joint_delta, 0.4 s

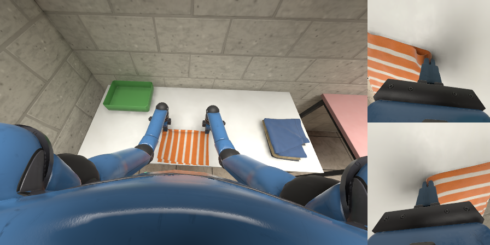R joints -10 19 62 2 -91 -81, 497 -133 36, -17 0 -98, -98 -2 17, 3. L joints -5 17 66 1 -92 -84, 492 176 36, -17 0 -99, 99 2 -17, 3. Torso joints 807. Base. Head 5 62. Camera 96 6 914, 47 4 -88, 9 -100 0

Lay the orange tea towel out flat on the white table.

R500497505499498500501 L500498505500498500502 B541500499
